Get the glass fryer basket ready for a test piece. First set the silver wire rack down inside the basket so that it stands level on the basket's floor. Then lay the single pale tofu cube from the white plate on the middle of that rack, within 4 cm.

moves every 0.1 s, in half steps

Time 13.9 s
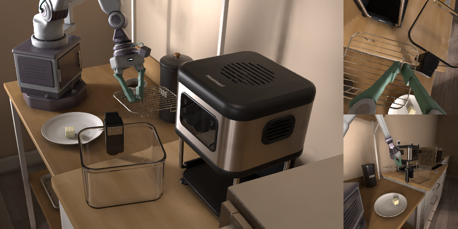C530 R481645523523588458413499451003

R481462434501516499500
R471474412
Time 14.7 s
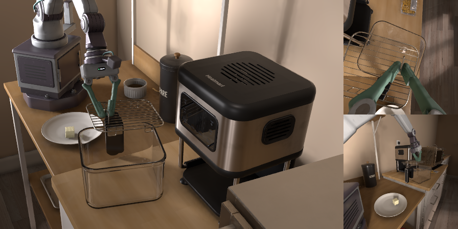C530 R465637484516589456406500466003

R504494436499510499500
R501496450499508499500
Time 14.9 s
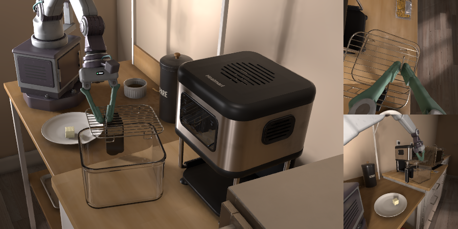C530 R465636477514589456405500470003

R497498465499506499500
R497498479
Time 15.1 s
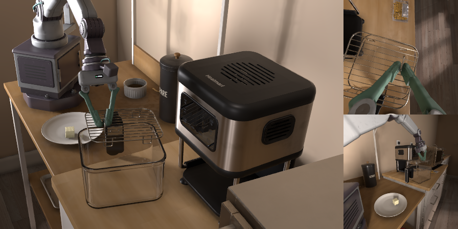C530 R465636473513588455404500472003

R498498490500502500500
R498498496
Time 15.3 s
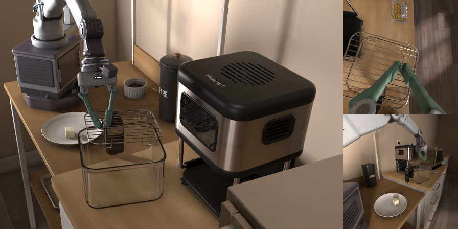C530 R465636471513588455404500473003

R500500497
hold
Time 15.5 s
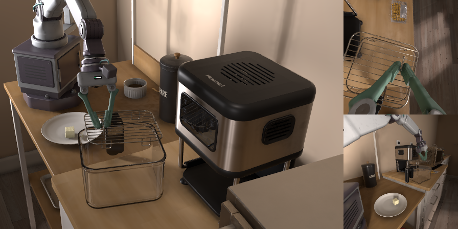C530 R465636471512588455404500473003

hold
hold
R495514503
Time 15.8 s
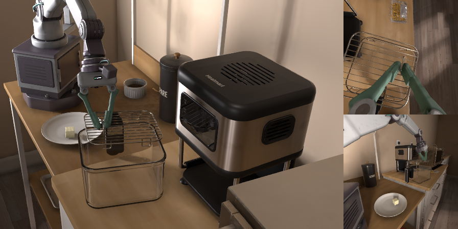C530 R465636471512588455404500473003

R489532503499500501500
R492552500
